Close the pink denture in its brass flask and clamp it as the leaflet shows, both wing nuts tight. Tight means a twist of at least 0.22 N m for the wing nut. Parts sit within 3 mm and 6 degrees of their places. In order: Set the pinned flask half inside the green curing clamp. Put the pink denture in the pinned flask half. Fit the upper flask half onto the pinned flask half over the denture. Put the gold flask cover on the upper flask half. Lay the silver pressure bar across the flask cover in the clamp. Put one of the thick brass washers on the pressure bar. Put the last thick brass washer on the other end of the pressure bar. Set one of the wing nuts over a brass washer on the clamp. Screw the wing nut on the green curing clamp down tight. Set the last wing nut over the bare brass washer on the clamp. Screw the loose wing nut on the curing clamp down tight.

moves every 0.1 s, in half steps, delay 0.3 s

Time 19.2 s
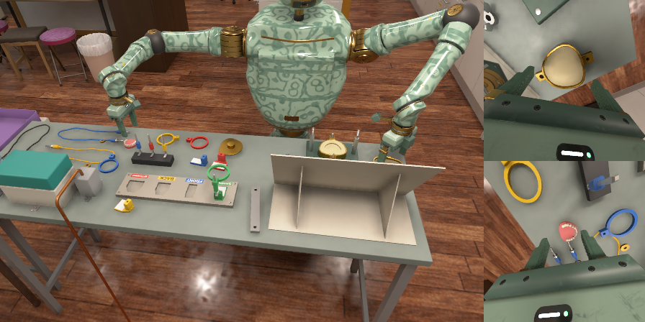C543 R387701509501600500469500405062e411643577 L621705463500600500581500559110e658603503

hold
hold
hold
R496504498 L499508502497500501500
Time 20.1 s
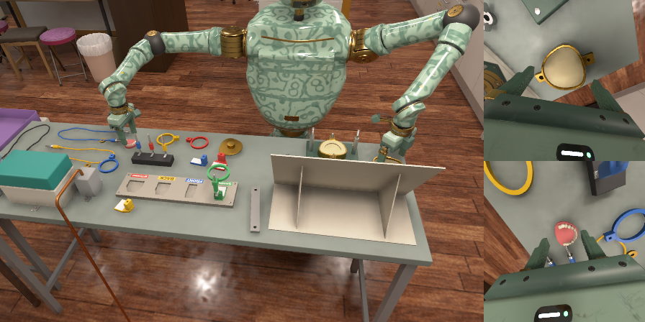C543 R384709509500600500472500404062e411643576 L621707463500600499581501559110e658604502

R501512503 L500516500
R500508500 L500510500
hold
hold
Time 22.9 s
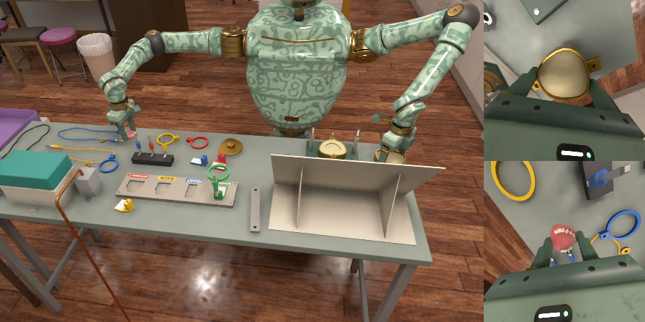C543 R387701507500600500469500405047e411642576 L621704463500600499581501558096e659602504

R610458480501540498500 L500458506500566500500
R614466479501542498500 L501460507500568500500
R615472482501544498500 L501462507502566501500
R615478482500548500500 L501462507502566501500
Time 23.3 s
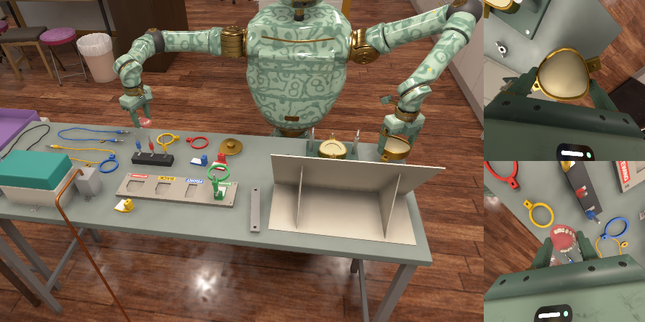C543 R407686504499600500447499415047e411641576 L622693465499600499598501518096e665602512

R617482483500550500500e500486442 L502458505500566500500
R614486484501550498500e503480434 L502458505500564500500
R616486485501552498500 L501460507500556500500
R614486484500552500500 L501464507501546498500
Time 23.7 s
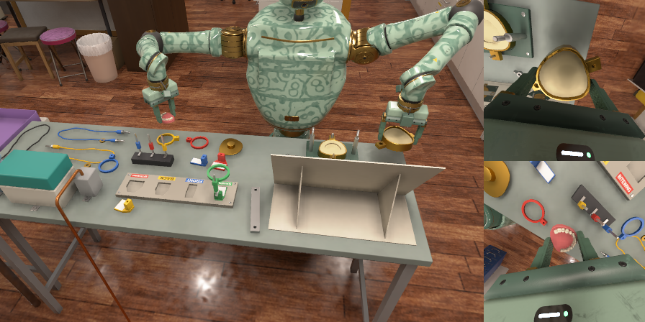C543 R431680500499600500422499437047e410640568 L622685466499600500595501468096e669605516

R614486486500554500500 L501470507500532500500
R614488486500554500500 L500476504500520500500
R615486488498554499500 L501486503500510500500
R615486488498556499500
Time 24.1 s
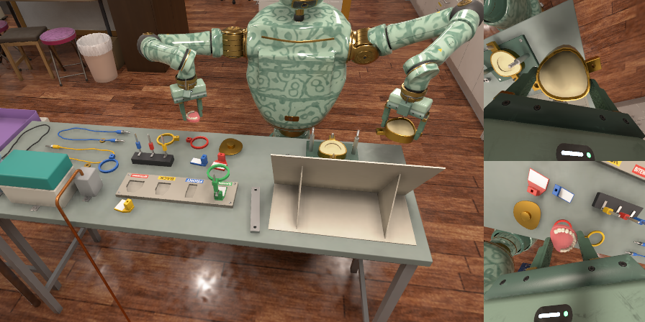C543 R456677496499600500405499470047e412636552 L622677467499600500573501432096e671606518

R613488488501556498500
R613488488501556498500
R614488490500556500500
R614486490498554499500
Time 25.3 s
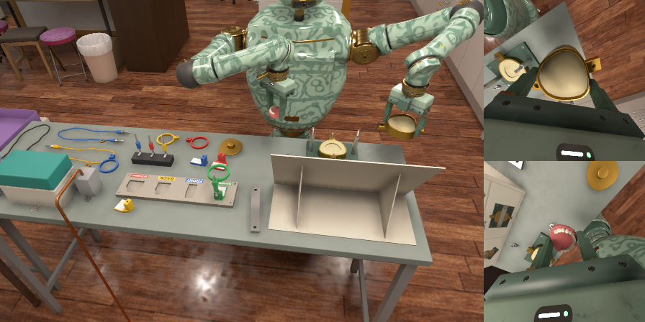C543 R529669489500600501440500580047e460635495 L622674468500600500566501425096e671606519

R612538496498544499500e604518495
R605556495498542499500e594522502
R590576497497540497500
R570592498497536497500
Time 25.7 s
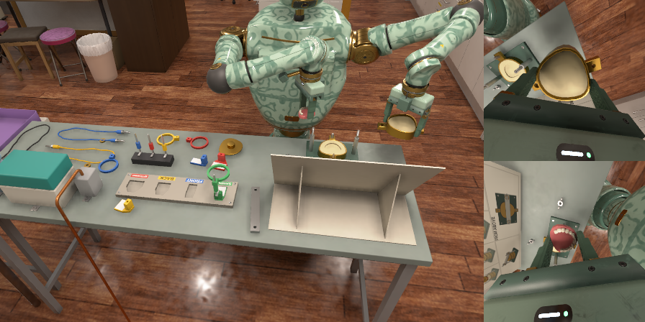C543 R554671487500600501471499596047e484638490 L623674468499600500566501425096e671606519

R548596498498530499500
R530590501498524499500
R514574502499518497500
R504550502499510497500
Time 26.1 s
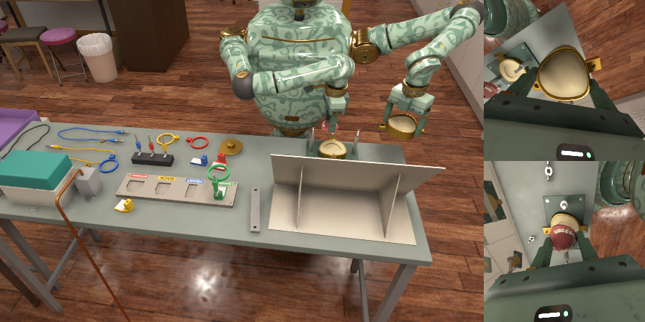C543 R573686486501600500501500600047e502646491 L623674468499600500566501425096e672606519

R499526502500504500500
hold
hold
hold
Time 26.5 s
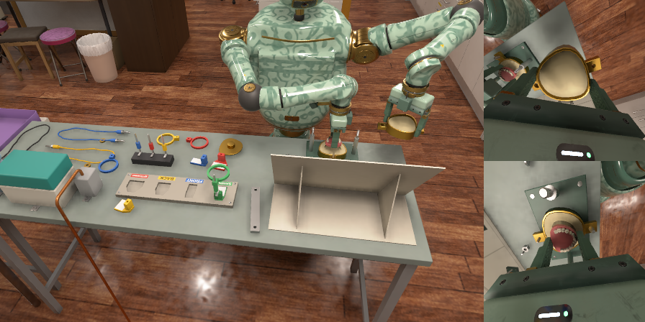C543 R578702486501600500515500599047e505657493 L623674468499600500566501425096e672606519

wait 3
R500500500
R500502500500502500500
R499504502
R499506502498502499500
R500508500
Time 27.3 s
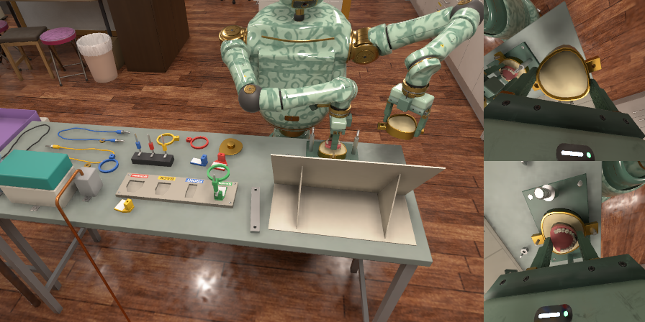C543 R578703486501600500515500599047e505658493 L623674468499600500566501425096e672606519

R500510500
R499510502
R499508502
R499506502
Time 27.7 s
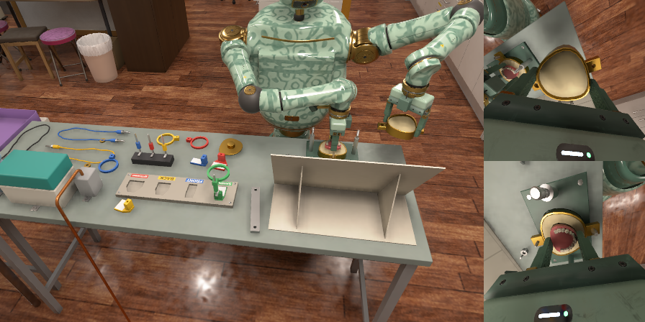C543 R578705486501600499517501599047e505659493 L623674468499600500566501425096e672606519

R499504502
R499504502
hold
R499498502
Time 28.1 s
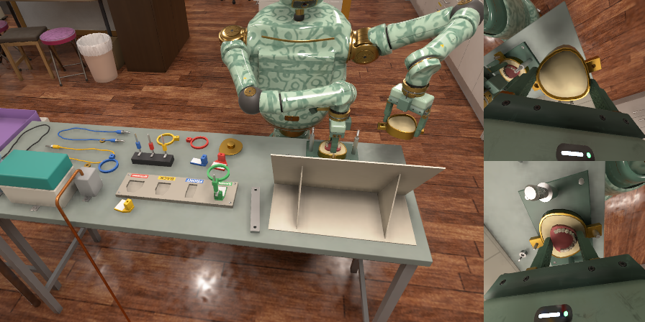C543 R578706486501600499517500599046e505660493 L623674468499600500566501425096e672606519

hold
hold
hold
hold
hold
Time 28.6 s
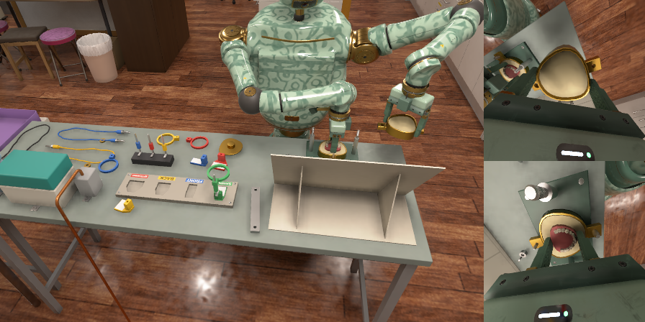C543 R578706486501600499517501599046e505660493 L623675468499600500566501425096e672606519

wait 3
R500500500500500500510
R500500500500500500509
hold
hold
R499490502 L492496503
R499472502 L478496506
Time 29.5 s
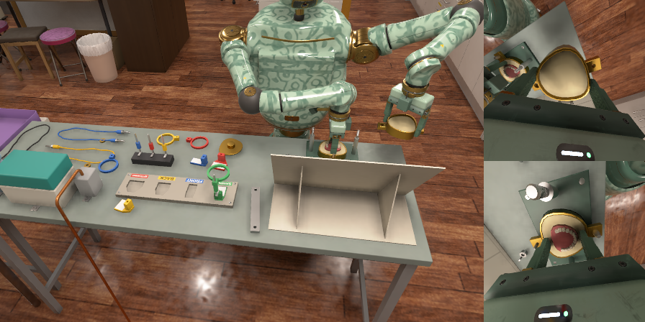C543 R578706486501600499517500599056e505660494 L623674468499600500566501425096e672606519

R490448503 L461496510500512500500
R476424505500502500500 L445498514500530500500
R449420508 L438498516500546500500
R420430511500504500500 L435498517500556500500
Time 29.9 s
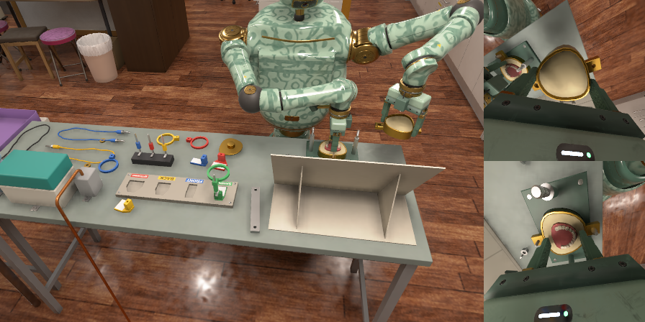C543 R578703486501600499517500599056e505659493 L620675468499600500566501425096e670605519

R398446517502504501500 L437498518500562500500
R387462519502504501500 L440498519500564500500
R384478520502504501496 L446498521499564502500e478504469
R380486520502504501500 L448498522499566502500
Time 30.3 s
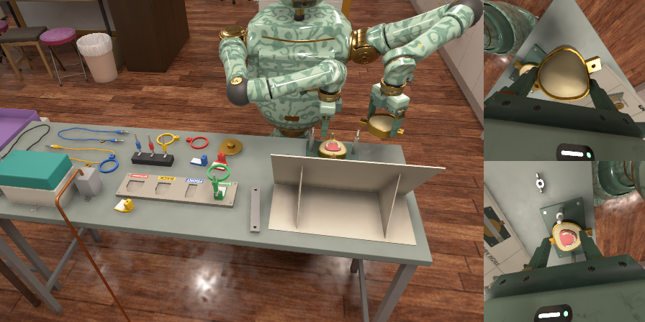C543 R565687488501600499519501598056e496649490 L607675471500600500535500406096e664601512

R380492520501504503496 L449498525500564500500
R380498520503504503500 L446498526500564500500
R380504520504504502500 L446502528500564500500
R382508519502504501500e387514560 L447508530502562501500e465504464
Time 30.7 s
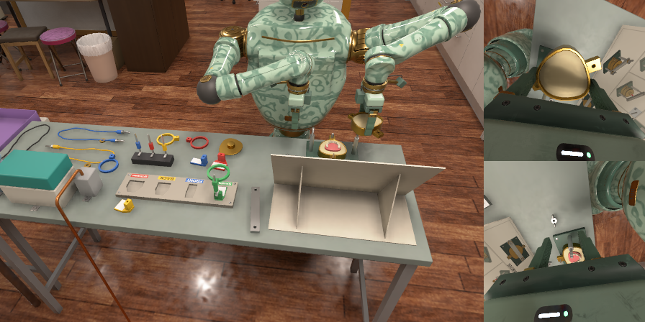C543 R540682491502600499521500598048e472648491 L595675475500600500487500401096e659601505

R382516519501504503500 L448524533502554501500e461512458
R384524520501504503500 L451548530500540500500e457518452
R387538519502504501497 L462564524499524502500
R396554518502504501497 L479568515499510502500
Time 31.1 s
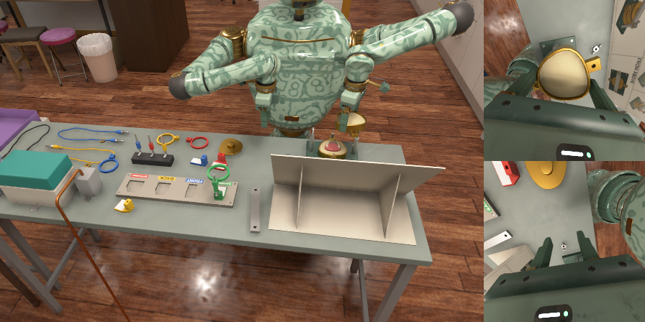C543 R514684495501600500524500597048e447649502 L583677481500600500443500418096e651600498

R418564516 L493556508
R443572513501502503500 L498540504
R467566508 L502522501
R483550504 L502508501
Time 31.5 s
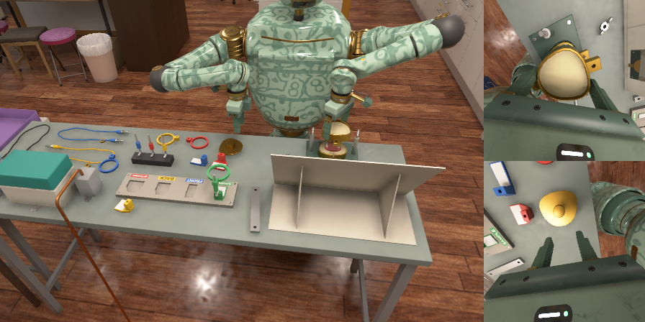C543 R491693498501600500527499596045e426653522 L576691485499600500431500428096e642605488

R495530502
hold
hold
hold
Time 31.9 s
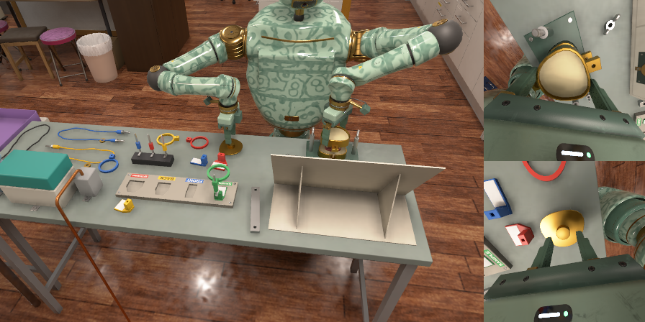C543 R485706500500600501528499596045e421658533 L576696486499600500431499428096e641608486

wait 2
L499496502
L499498502
L499502502
L499506502
L499506502
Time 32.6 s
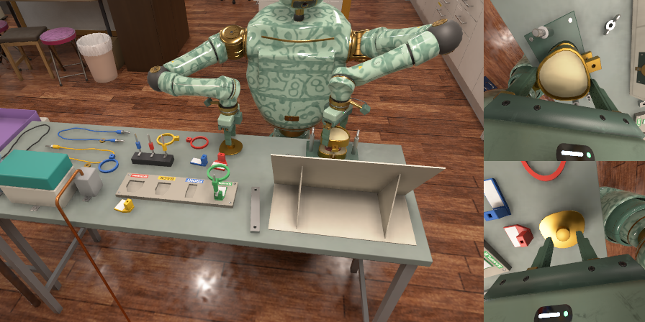C543 R485707500500600501528499596045e421659533 L576696486499600500431500427096e640608486

L499506502
L499506502
L499506502
L500506500e500510496
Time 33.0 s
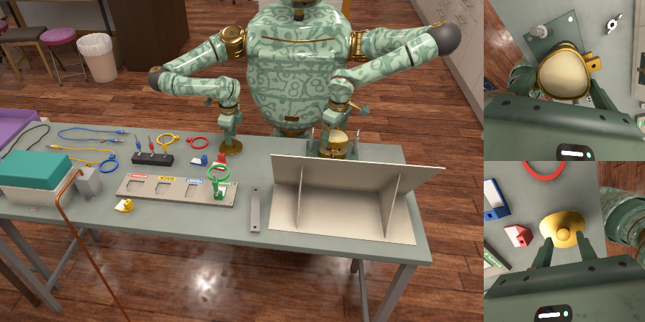C543 R485707500500600501528499596045e421659533 L576698486499600500431500427096e640609485

L500506500e498514495
L499508502
L499508502
L501506503
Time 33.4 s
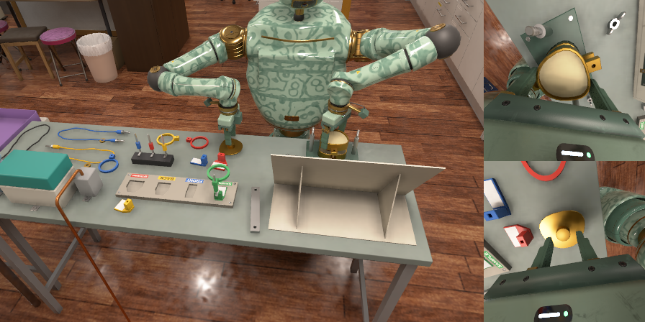C543 R485707500500600501528499596045e421659533 L576701486500600500431500427096e639611484

L499506502
L500506500
L500506500
L499504502
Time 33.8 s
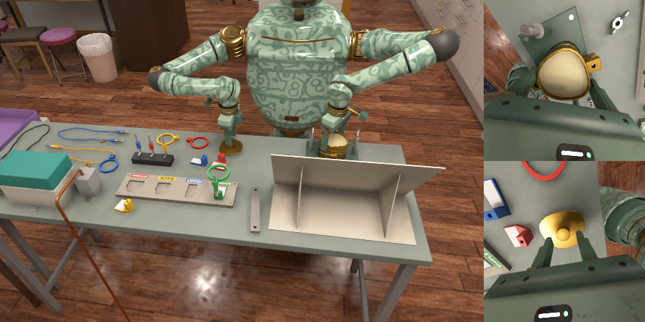C543 R485707500500600501528499596045e421659533 L576703486499600500431500427096e639613483

L499502502
hold
hold
L501500503500498500510
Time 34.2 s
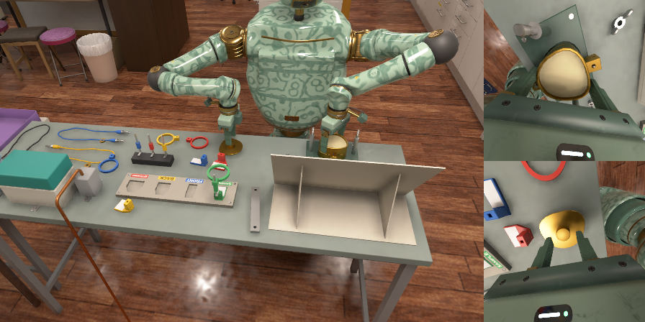C543 R485707500500600501528499596045e421659533 L576705486499600500431500427096e638614482

L501500503500498500507
hold
L500500500
R500500500 L500498500
R500506500 L500488500
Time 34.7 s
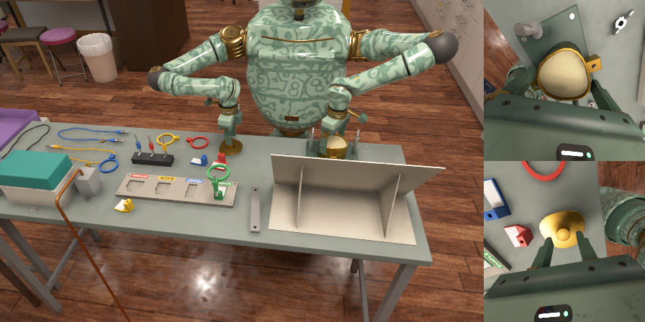C543 R485707500500600501528499596045e421659533 L576705486499600500432500427106e638614482

R499512497498500499500 L501474503
R499520497 L501452503
R500524500 L500432500500502500465e513462527
R500522500 L500420500501500498500e513456531
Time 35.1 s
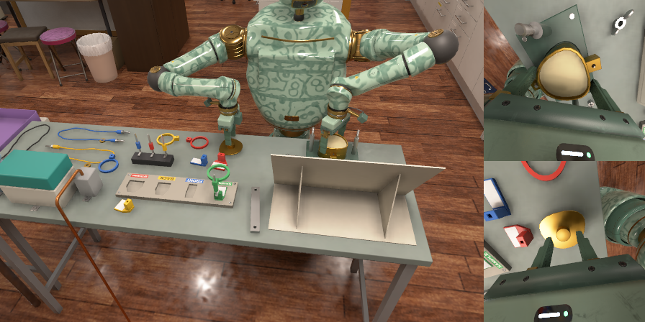C543 R485707499500600501528499596045e421659533 L576704486499600500432500427103e638613482

R500518500 L500412500501500498460e517460533
R501512503 L499420502e517470528
R501506503500500500460 L501436503e512476524
R500502500500500500460 L502456501
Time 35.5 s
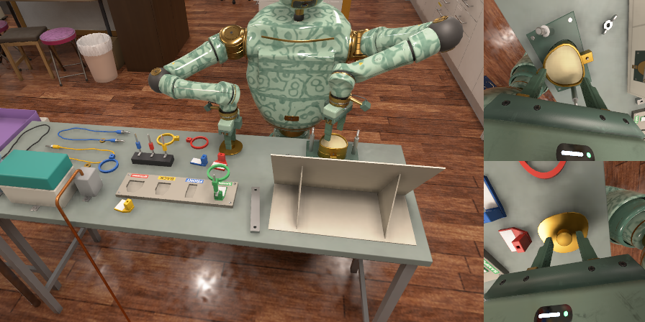C543 R484712499500600500528500596045e421661534 L576691486500600500432500427068e641605488

R500500500500500500463 L500470500
R500500500
L500496500
hold
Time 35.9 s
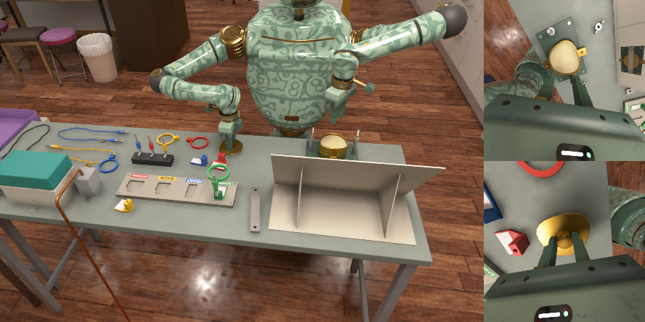C543 R485714499500600500528500596029e421662535 L576677486500600500432500427033e644600493

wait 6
L500500500
hold
hold
R500484500 L500500500
R500464500
R500434500
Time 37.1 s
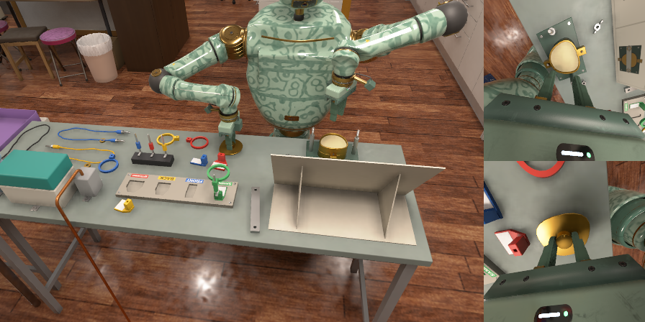C543 R485714499500600500528500596029e421662534 L576675486500600500432500427033e644599494

R500408500
R500394500
R502388501499500502500
R502396501
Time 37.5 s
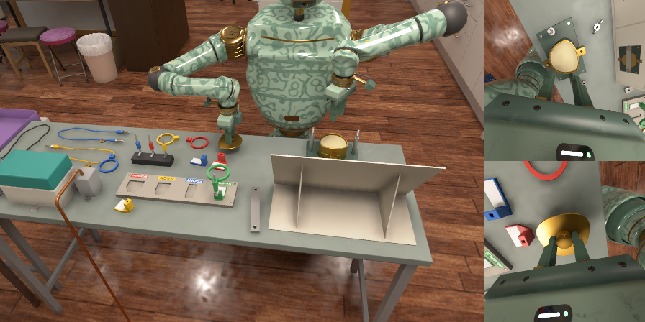C543 R484704499501600500528500596029e421659533 L576675486500600500432500427033e644599494

R500412500
R500436500
R500458500
R500478500
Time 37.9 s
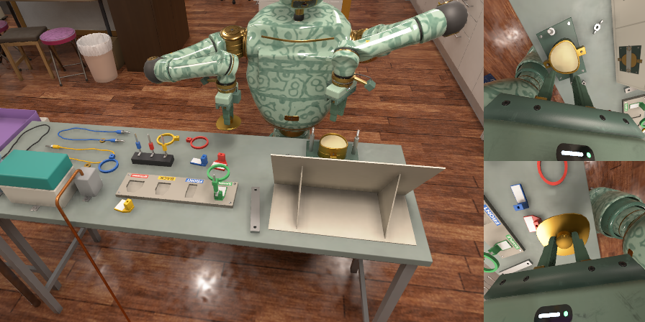C543 R484682499500600500528500596029e421648529 L576675486500600500432500427033e644599494

hold
hold
hold
hold
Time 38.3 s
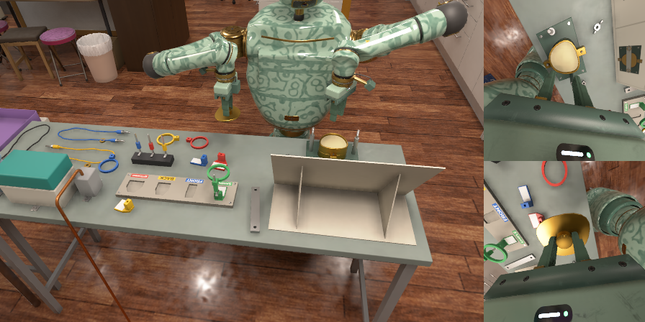C543 R484675499500600500528500596029e422642528 L576675486500600500432500427033e644599494

B500500501
B502497509
B504493525
B507488542
B510485555
B512483563
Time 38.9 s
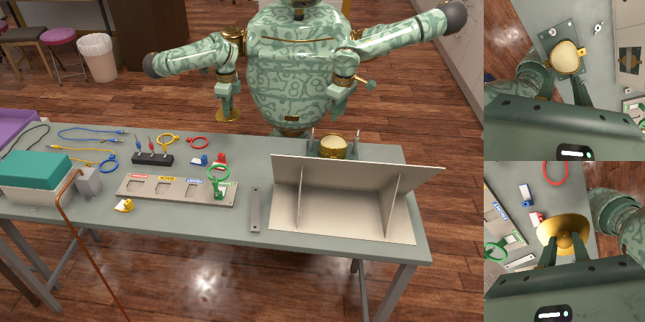C543 R485675497500600500526500597029e422642526 L577675486500600500433500426033e644599495

B513482566
B512482563
B510485555
R501496503 B508488542
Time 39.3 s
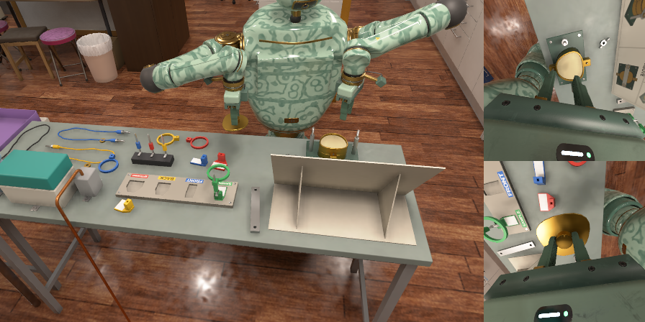C543 R493675484500600500509500600029e425642504 L585675488500600500446500416033e650599507

B505492527
hold
hold
hold
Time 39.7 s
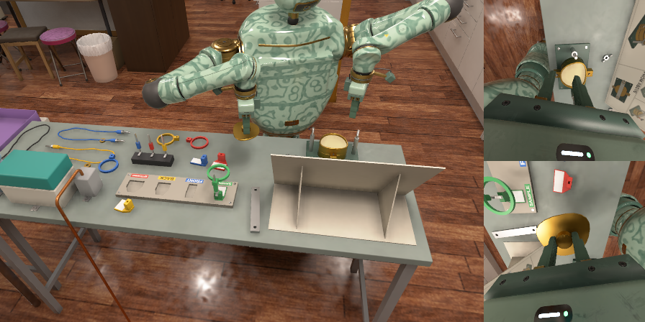C543 R501675472500600500494500600029e432642480 L591675490500600500460500408033e653599520

hold
hold
R517498505500498500500 L511498494
R539496509500494500500 L526498485
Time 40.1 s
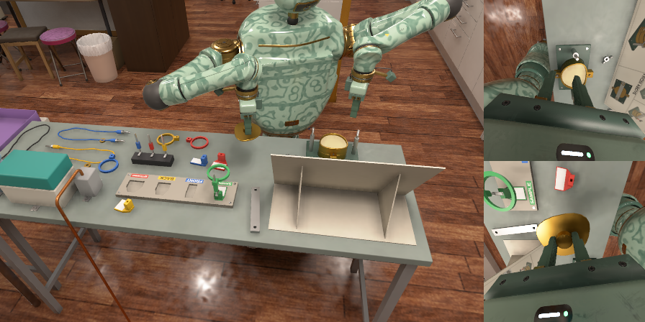C543 R502675472500600500493500600029e433642478 L592675491500600500461500408033e653599522

R568498513500480500500 L547500469
R589500515500466500500 L564500455
R601500517500452500500 L574498446
R605498519500440500500 L579496444e529532514
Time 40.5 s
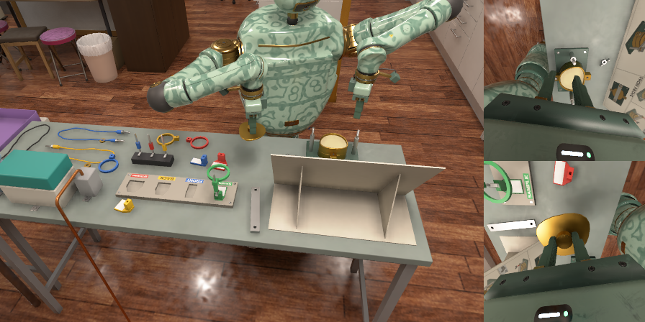C543 R507675473500600500490500599029e437643475 L595675488500600500460500408033e655600523

R602498520501434498500 L572498449
R602500520501432498500 L560498458
R598500518501432498500 L542498470
R600498519501430498500 L527498481
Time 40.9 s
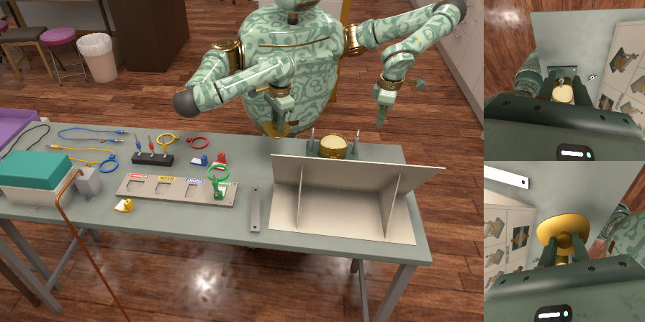C543 R529675477499600500453500588029e458641464 L612675476499600501461500408033e661606526

R602500520501432498500 L514498493
R605502519499434497500
R605512519499442497500 L500498500
R600526519500452500500
